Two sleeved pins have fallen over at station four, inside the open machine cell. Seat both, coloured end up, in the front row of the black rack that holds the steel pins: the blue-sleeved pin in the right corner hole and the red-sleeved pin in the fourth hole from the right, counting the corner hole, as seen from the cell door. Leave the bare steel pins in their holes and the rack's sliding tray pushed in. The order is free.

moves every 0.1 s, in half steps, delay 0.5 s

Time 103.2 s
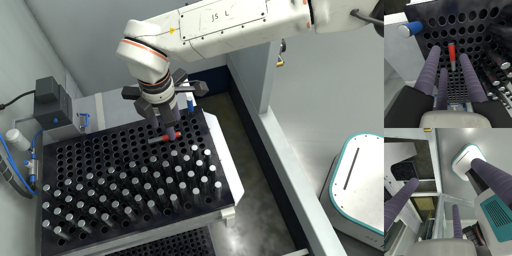C556 R601593428500600500551500586116e672531497 L474651351501600501530500405047e569562343

L506506497500498500494
L511514495500498500482
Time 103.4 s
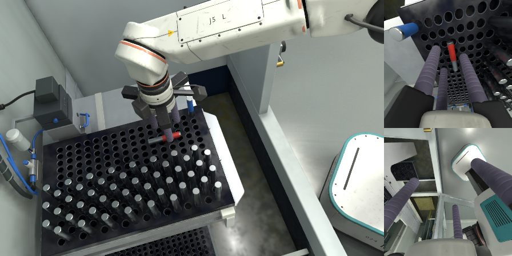C556 R601593428500600500551500586116e672531497 L473652351500600500525500403047e569563343

L509520495
L506518499
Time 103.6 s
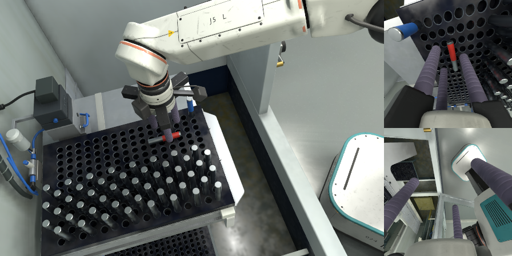C556 R601593428500600500551500586116e672531497 L473652351500600500524500403047e569563343

L506516501
L504510500
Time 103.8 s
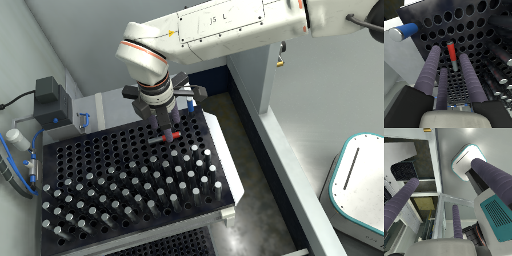C556 R601593428500600500551500586116e672531497 L473652351500600500524500403047e569563343

hold
hold
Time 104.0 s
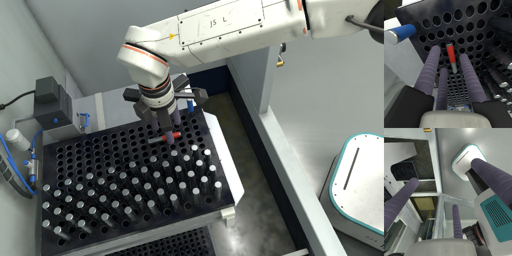C556 R601593428500600500551500586116e672531497 L474654350500600500525500403047e569563343

hold
L504502500500500500495
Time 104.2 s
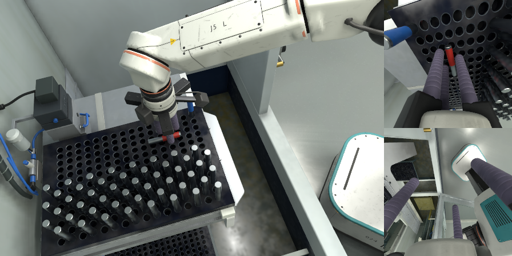C556 R601593428500600500551500586116e672531497 L474656350500600500525500403029e569564343

hold
L504502499
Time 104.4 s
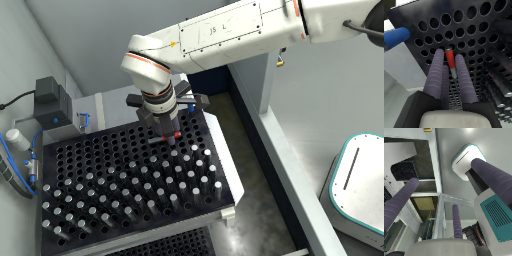C556 R601593428500600500551500586116e672531497 L474658350500600500525500403030e569565343

hold
L504502502502500502476
hold
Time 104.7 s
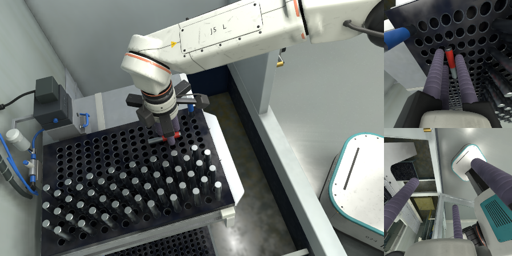C556 R601593428500600500551500586116e671531497 L474658350500600500525500403029e568565343

hold
L504502502
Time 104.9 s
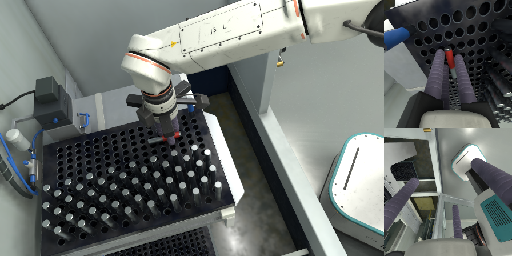C556 R601593428500600500551500586116e671531497 L474658350500600499525499403025e568565343

hold
hold
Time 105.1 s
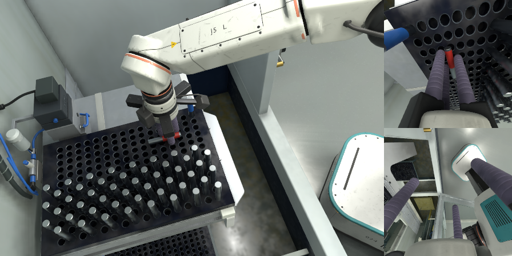C556 R601593428500600500551500586116e671531497 L474658350500600500525500403024e568565343

L506494503
L510486503502498500500
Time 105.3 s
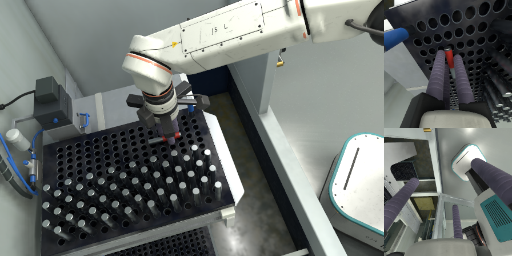C556 R601593428500600500551500586116e671531497 L474658350500600500525500403022e569564343

L514474502508482499500
L516468502518462500500
L516470502524450501500
L512478500526444501500
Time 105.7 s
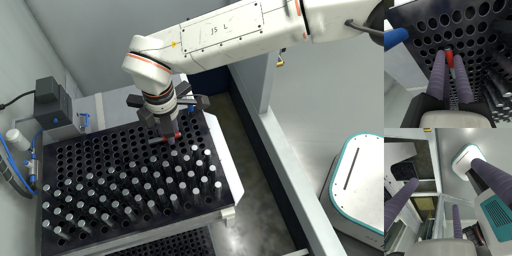C556 R601593428500600500551500586116e671531497 L474658350500600500525500403022e569564343

L508484501528442502500
L508488503528442503500
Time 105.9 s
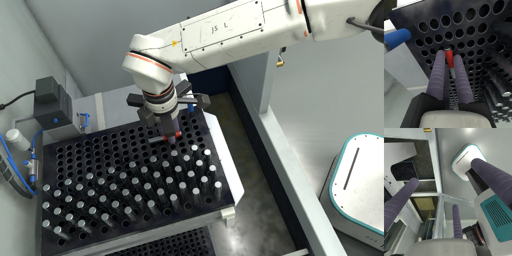C556 R601593428500600500551500586116e672531497 L475656350500600501527501404022e569563342

L508486503526442505500
L508484503526442505500
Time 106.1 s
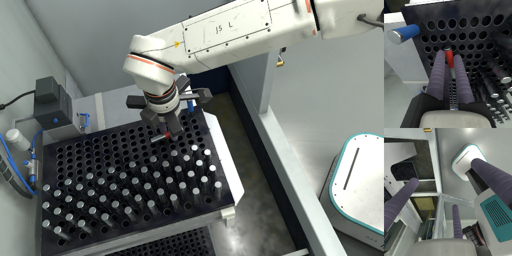C556 R601593428500600500551500586116e672531497 L476653350499600509543509410022e571559340

L510484501524442505500
L510486501523440507500
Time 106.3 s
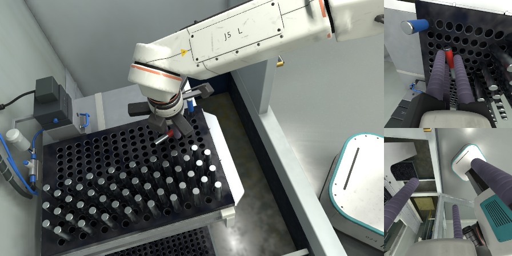C556 R601593428500600500551500586116e672531497 L477651350495598518562517423022e573556335

L508486501523440509500
L508486501521442509500
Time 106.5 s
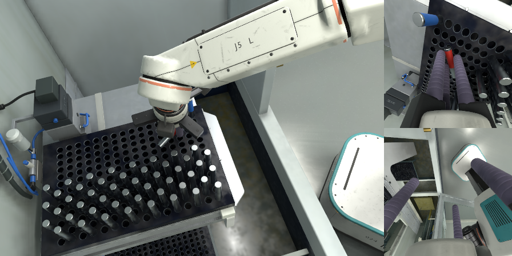C556 R601593428500600500551500586116e672531497 L477651350489596527577526441022e575552331

L508484501521442509500
L510484499521440511500
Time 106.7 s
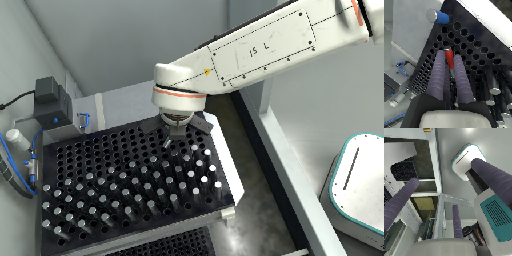C556 R601593428500600500551500586116e672531497 L477649351480592532587532463022e578547327

L510486499519440512500
L510486499517440512500
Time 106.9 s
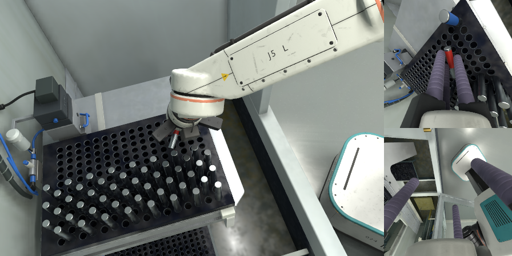C556 R601593428500600500551500586116e672531497 L478648351470589535592536487022e582542325

L510484499516440514500
L512484500516440514500
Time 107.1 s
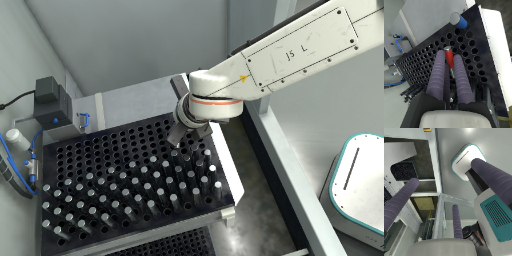C556 R601593428500600500551500586116e672531497 L479647351459585534591539511022e586538324

L512486498516442516500e505494505
L510486497516442518500e497502508
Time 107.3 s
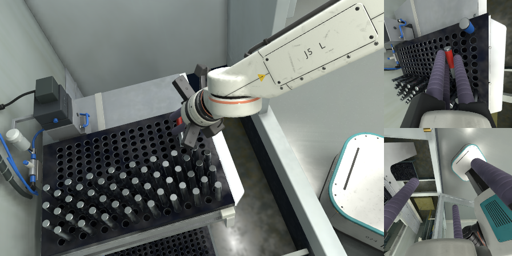C556 R601593428500600500551500586116e672531497 L479646350448580530584541535022e589534323

L510486497514444520500e490506515
L512488498513446522500e485506526
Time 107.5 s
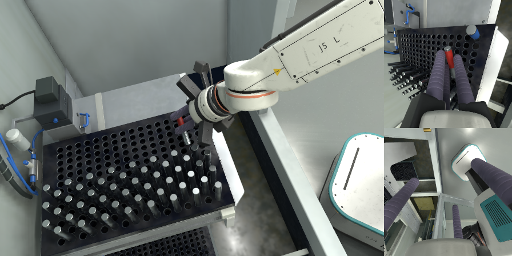C556 R601593428500600500551500586116e672531497 L480645350439576522572542556022e592531324

L514486500513448526500e479510536
L516488498512448530500e474514545
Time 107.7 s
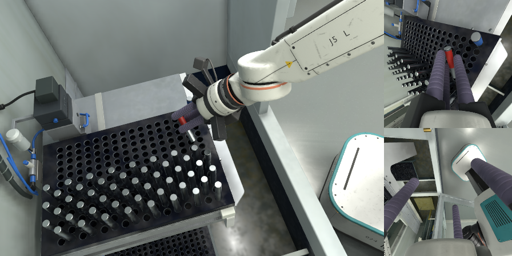C556 R601593428500600500551500586116e671531497 L481643350431571512555541573022e594529324

L516490498516452536500e469520551
L514490498519460543500e465528552
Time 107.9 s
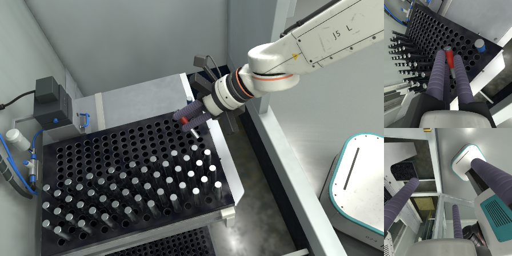C556 R601593428500600500551500586116e671531497 L482642350425566500534539586022e595529324

L514496498522476547500e467532538
L512500500524494547500
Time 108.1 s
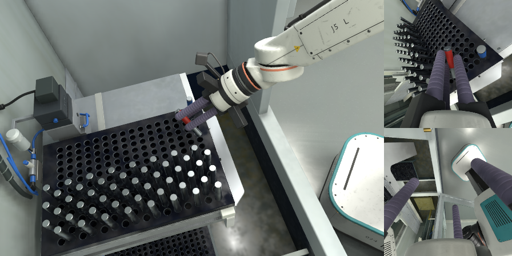C556 R601593428500600500551500586116e671531497 L483641349421560488513536592022e594529326

L510504499521504539500
L506506499515508524500
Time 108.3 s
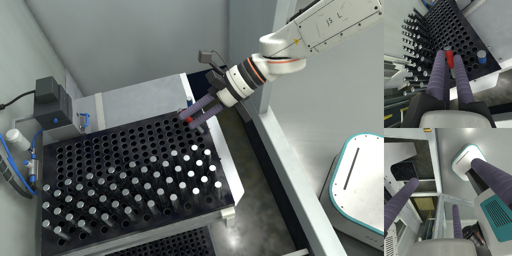C556 R601593428500600500551500586116e671531497 L485640349418551475491531595022e591530330

L504506500506508513500
hold
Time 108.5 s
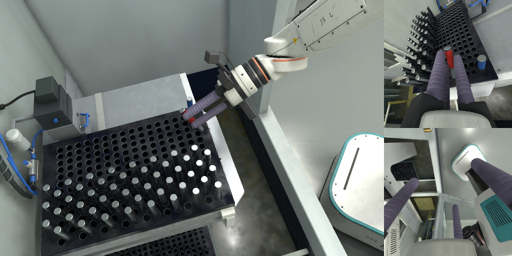C556 R601593428500600500551500586116e671531497 L486639349414540468474521594022e588533335

L504498502
L504496502500500500500
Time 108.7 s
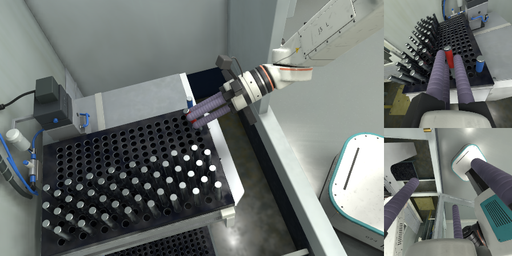C556 R601593428500600500551500586116e671531497 L487640349409528470471507595022e585536337

hold
hold
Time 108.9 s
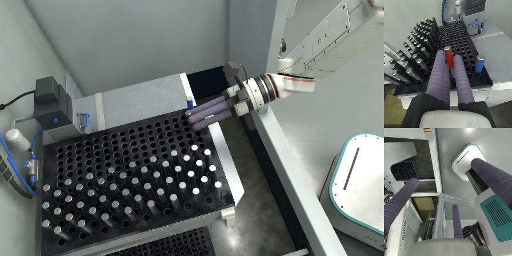C556 R601593428500600500551500586116e671531497 L487641349406522474474501596022e583539337

hold
hold
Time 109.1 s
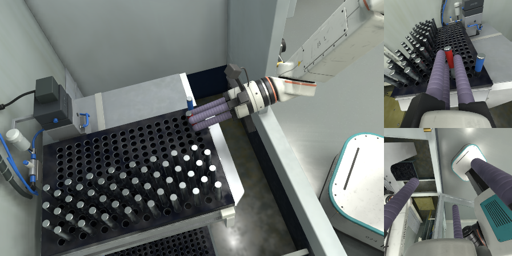C556 R601593428500600500551500586116e672531497 L488642349405521475475500597022e582540337

L504500500
L504504500
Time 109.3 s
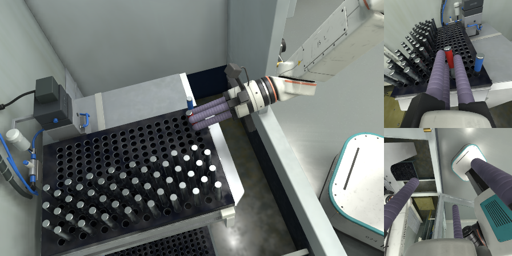C556 R601593428500600500551500586116e672531497 L488642350405521475475500597022e582540337

L502506500
L502506500
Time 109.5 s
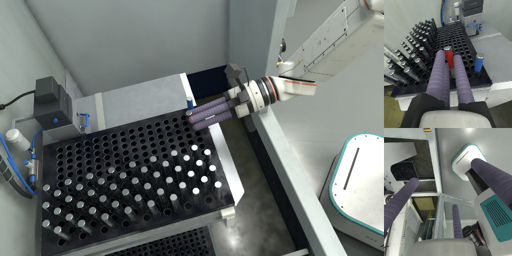C556 R601593428500600500551500586116e672531497 L488642349405521475475500597022e582540337

L504506500
L504506500
L502504500
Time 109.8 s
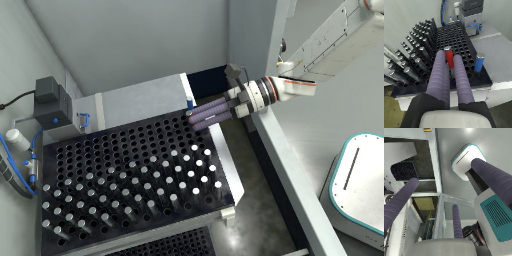C556 R601593428500600500551500586116e671531497 L488642349405521475475500597022e582540337

L500500500
L500500500500500502500
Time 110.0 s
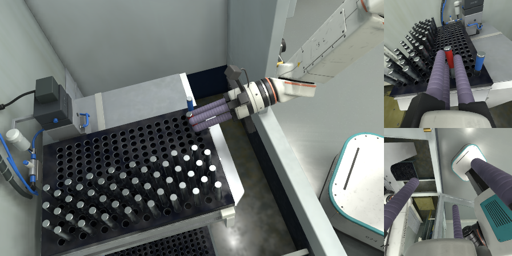C556 R601593428500600500551500586116e671531497 L488643349405521475475500597022e581541337

L500500500499500506500
L506498501496500514500
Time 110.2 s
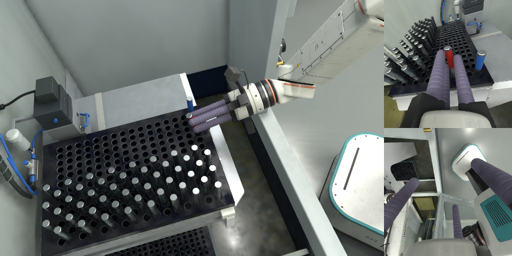C556 R601593428500600500551500586116e671531497 L488644349405521475475500597022e581542337

L510496501496500520500e483522556
L508496503496500514500e486520545
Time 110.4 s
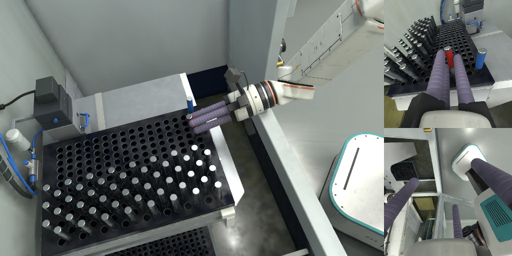C556 R601593428500600500551500586116e671531497 L487645349405521475475500597022e580542337

Le492512517
hold
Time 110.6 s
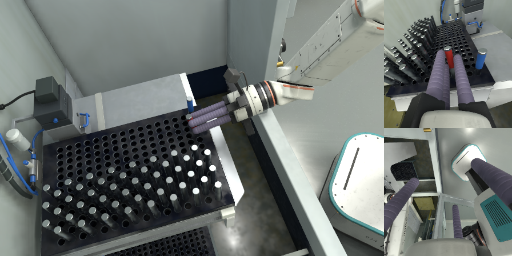C556 R601593428500600500551500586116e671531497 L487645349405521475475500597022e580543338

L502496498500500502500
hold
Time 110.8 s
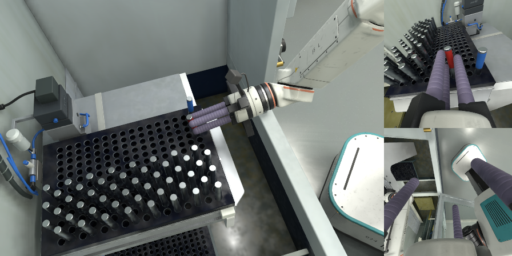C556 R601593428500600500551500586116e671531497 L488645349405516475475500597022e579544340

hold
L506496503497500510500
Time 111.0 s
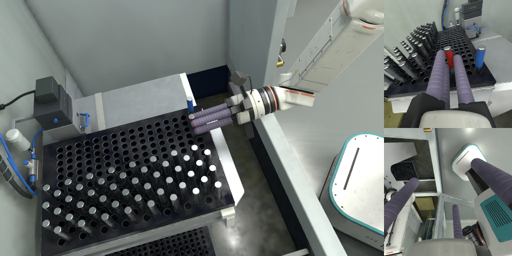C556 R601593428500600500551500586116e671531497 L488645350404511475475500597022e578546345

L512498503496500518500
L512504503496500514500
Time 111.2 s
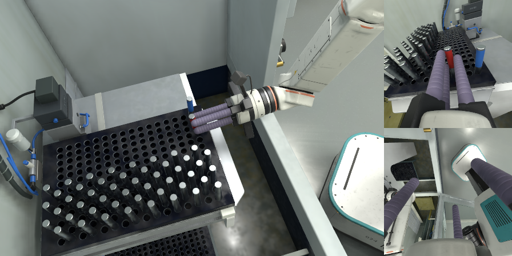C556 R601593428500600500551500586116e671531497 L488645350404511475475500597022e577546346

L508506503499500508500
L506504501
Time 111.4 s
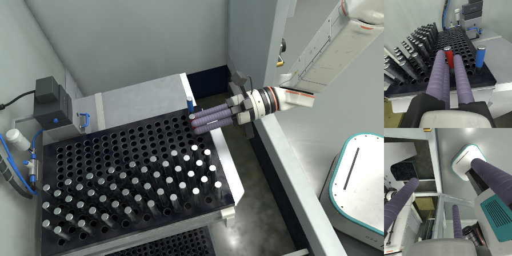C556 R601593428500600500551500586116e671531497 L488645349404510475475500597022e577546346

L504504499
L504502500
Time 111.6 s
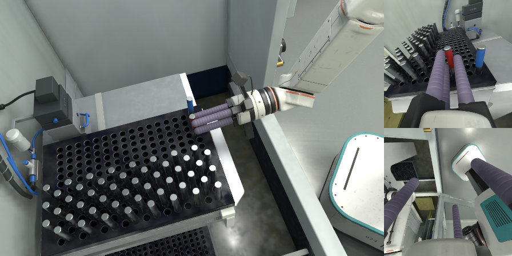C556 R601593428500600500551500586116e671531497 L489645349403507475475500597022e577547348

hold
L504500502
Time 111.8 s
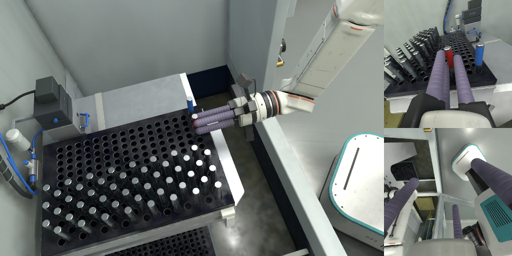C556 R601593428500600500551500586116e671531497 L489646350403502475475500597022e575550352

hold
hold
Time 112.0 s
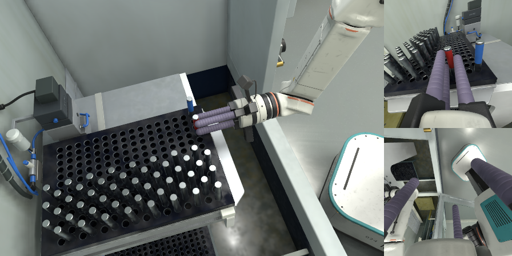C556 R601593428500600500551500586116e671531497 L490647350403500475475499597022e575552353

L502498500500500500500
hold
